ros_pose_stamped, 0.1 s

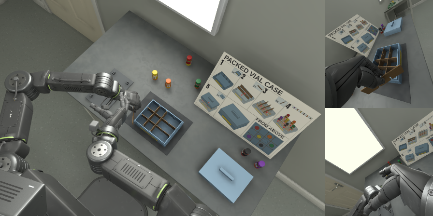R 425 96 381, 29 92 -28, 89 -36 -27, 81, tips 13 -10 103, 18 89 104, 3 90 105, -11 90 102, -24 88 86. L 518 108 98, -9 -8 -99, -62 78 -1, 0, tips 13 -34 105, 21 -43 106, 5 -44 105, -8 -34 50, -18 -33 45. Base. Camera 294 -228 1093, 29 23 -93, 62 -78 0
right_pose: {position: {x: 0.4251, y: 0.0963, z: 0.3813}, orientation: {x: -0.707, y: -0.376, z: -0.426, w: 0.421}}
right_gripper: {position: 0.0806}
right_thumb: {thumb_x: 0.0125, thumb_y: -0.0103, thumb_z: 0.1033}
right_index: {index_x: 0.0178, index_y: 0.0890, index_z: 0.1043}
right_middle: {middle_x: 0.0033, middle_y: 0.0896, middle_z: 0.1053}
right_ring: {ring_x: -0.0106, ring_y: 0.0899, ring_z: 0.1022}
right_little: {little_x: -0.0237, little_y: 0.0879, little_z: 0.0858}
left_pose: {position: {x: 0.5179, y: 0.1083, z: 0.0976}, orientation: {x: 0.327, y: -0.943, z: 0.025, w: 0.059}}
left_gripper: {position: 0.0000}
left_thumb: {thumb_x: 0.0131, thumb_y: -0.0336, thumb_z: 0.1046}
left_index: {index_x: 0.0205, index_y: -0.0433, index_z: 0.1059}
left_middle: {middle_x: 0.0055, middle_y: -0.0438, middle_z: 0.1053}
left_ring: {ring_x: -0.0079, ring_y: -0.0336, ring_z: 0.0497}
left_little: {little_x: -0.0177, little_y: -0.0331, little_z: 0.0448}
base: {forward: 0.0000, left: 0.0000, turn_left: 0.000}

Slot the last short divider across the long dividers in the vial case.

right_pose: {position: {x: 0.4249, y: 0.0958, z: 0.3817}, orientation: {x: -0.706, y: -0.376, z: -0.426, w: 0.422}}
left_pose: {position: {x: 0.5303, y: 0.0646, z: 0.1008}, orientation: {x: 0.227, y: -0.972, z: 0.017, w: 0.057}}
left_thumb: {thumb_x: 0.0148, thumb_y: -0.0473, thumb_z: 0.0993}
left_index: {index_x: 0.0183, index_y: -0.0357, index_z: 0.1036}
left_middle: {middle_x: 0.0050, middle_y: -0.0376, middle_z: 0.1018}
left_ring: {ring_x: -0.0080, ring_y: -0.0337, ring_z: 0.0496}
left_little: {little_x: -0.0174, little_y: -0.0331, little_z: 0.0452}
base: {forward: 0.0000, left: -0.0001, turn_left: 0.000}
